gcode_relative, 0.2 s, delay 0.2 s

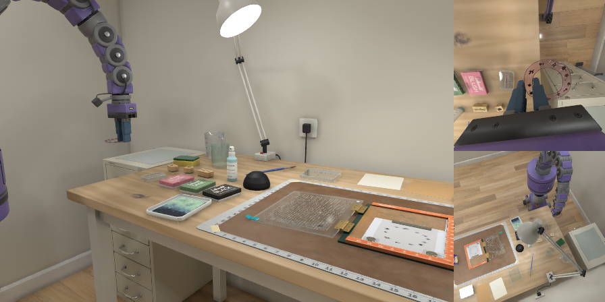R 539 -21 143, 0 0 -100, -20 98 0, 18. Base. Camera -36 -1069 311, 71 68 -19, 69 -73 -2

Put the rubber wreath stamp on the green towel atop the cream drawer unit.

G91 G1 X-0.3 Y0.6 Z0.2 A0.0 B0.0 C0.0 S0.0
M100 (base) 4.5 52.8 0.3
